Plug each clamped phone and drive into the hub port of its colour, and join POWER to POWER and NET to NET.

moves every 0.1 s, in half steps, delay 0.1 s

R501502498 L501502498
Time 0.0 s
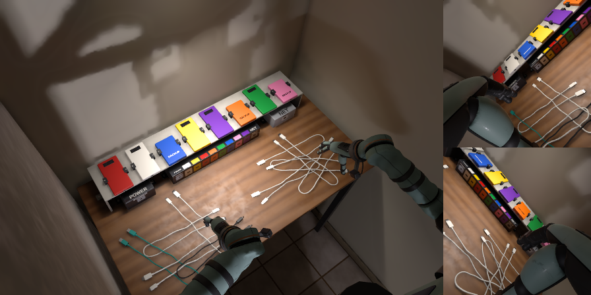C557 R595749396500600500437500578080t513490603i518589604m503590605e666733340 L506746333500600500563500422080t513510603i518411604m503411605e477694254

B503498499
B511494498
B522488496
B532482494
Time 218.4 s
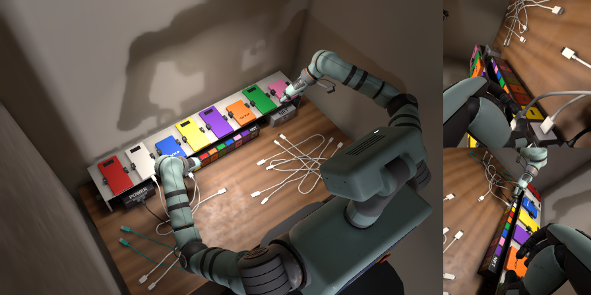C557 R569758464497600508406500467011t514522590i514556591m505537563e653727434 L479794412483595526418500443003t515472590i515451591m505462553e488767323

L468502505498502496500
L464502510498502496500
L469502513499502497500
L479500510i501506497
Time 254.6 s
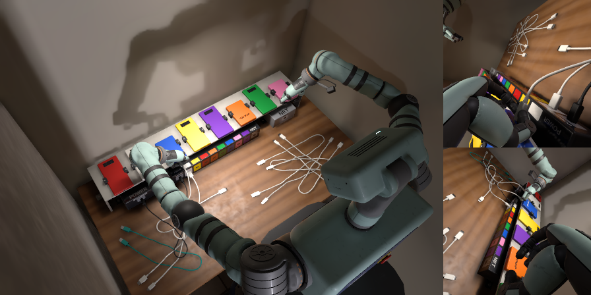C557 R569757464497600508406500467011t514522590i514556591m505537563e653727434 L468794420507596527406515470000t522467588i515451592m506462552e483744346

L495500504501504498500
hold
hold
hold
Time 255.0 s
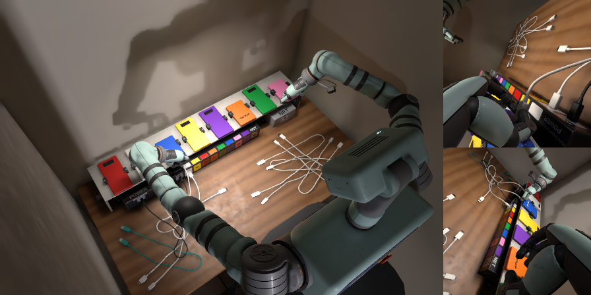C557 R570757463497600508406499467011t514522590i514556591m505537563e653726434 L468794420508596527405516472000t523466588i515451593m506462552e483741348

L493500503
hold
L492502504
hold
hold
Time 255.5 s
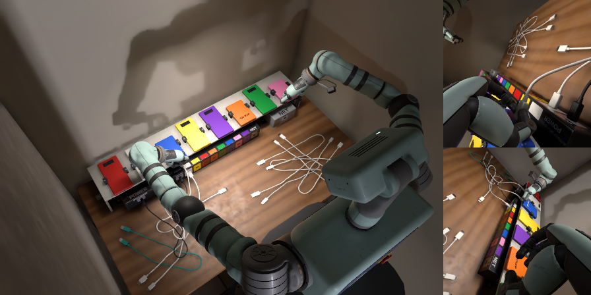C557 R570757463497600508406499467011t514522590i514556591m505537563e653727434 L468794420508596527405516471000t524466588i515450593m506462552e483740349

L495502504498502499500
L495502504
hold
L493502503
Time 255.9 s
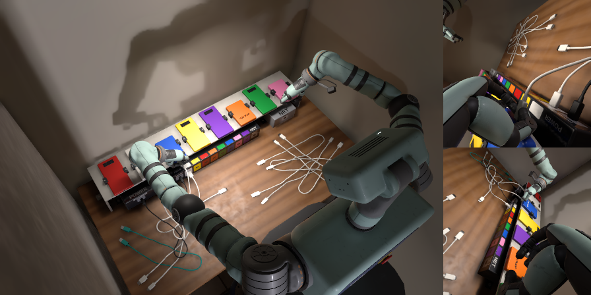C557 R570757463496600508406499467011t514522590i514556591m505537563e653727434 L468794421507596527406516471000t524465587i515450593m506462552e483740349

hold
hold
hold
L496502499t497493496i502513493
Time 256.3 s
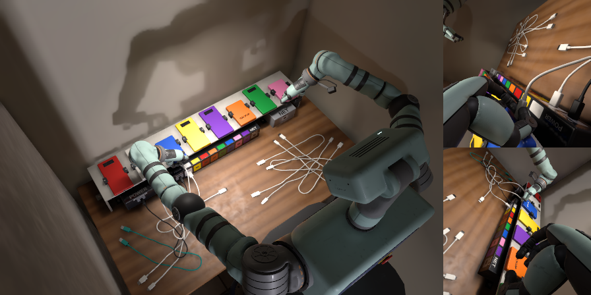C557 R570757463496600508406499467011t514522590i514556591m505537563e653727434 L467794421507596527406515471000t525465587i515450593m506462552e483739350

L497502498t499500500i500501500
Lt500501500i499500500
L500504493497502501500t498502500i495500499
L505502489498492511500i498500499
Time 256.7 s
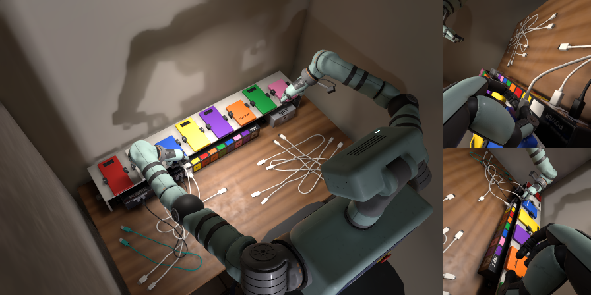C557 R569758464497600508406499467011t514522590i514556591m505537563e653727434 L467794421507596527406516471000t527465587i517448594m506462552e482740349

L510502485496482519500t498504500i499499498
L515500481497478522500t499504501i499497499
L519500479502472518500t500504500i500497499
L520502477505466511500t500502500i500498500
